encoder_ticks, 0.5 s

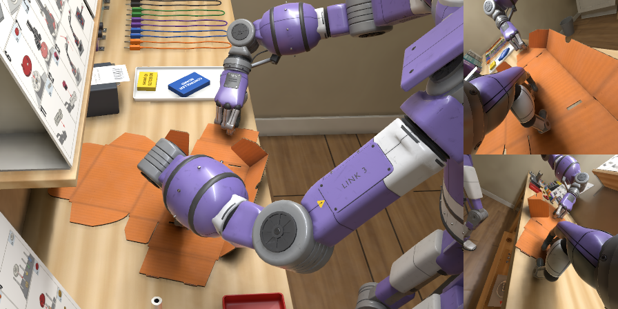R joints 56 42 -47 62 106 -73 -97, 461 -228 0, 0 18 -98, -2 98 18, 11, tips 17 28 107, 18 65 107, 6 43 74, -10 40 66. L joints 58 25 -51 74 75 -67 -64, 476 56 -1, 2 2 -100, 0 100 2, 30, tips 16 -16 107, 16 -78 107, 6 -44 74, -10 -40 66. Torso joints 482. Base. Camera 176 978 909, 18 -76 -62, -97 -26 4
2680,2527,1519,2750,3254,1215,948,11,17,28,107,18,65,107,6,43,74,-10,40,66,2704,2329,1471,2891,2899,1287,1325,30,16,-16,107,16,-78,107,6,-44,74,-10,-40,66,482,0,0,2048

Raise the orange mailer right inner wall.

2666,2502,1576,2676,3348,1151,860,10,18,29,107,17,65,107,6,43,75,-10,41,66,2701,2322,1462,2861,2885,1294,1313,35,16,-14,106,14,-84,114,6,-44,73,-10,-40,67,481,0,0,2048
